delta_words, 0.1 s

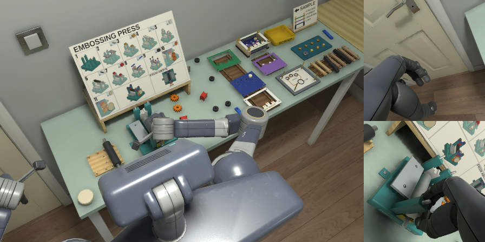R -90 1028 683, 20 97 13, -53 0 85, 16, tips 14 31 124, 24 63 125, 6 62 124, -10 43 56, -22 42 51. L -495 922 391, 0 100 0, 78 0 -63, 37, tips 15 -20 124, 24 -72 125, 6 -73 125, -10 -40 66, -21 -39 59. Base. Camera 1124, 0 81 59, 100 0 0

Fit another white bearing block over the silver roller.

R down 9 tipaway 0 close 15t501511497i500496499m500494497r500499500l501499501 L right 0 close 1t500500500i500500500m500500500r500500500l500500500 B500500500
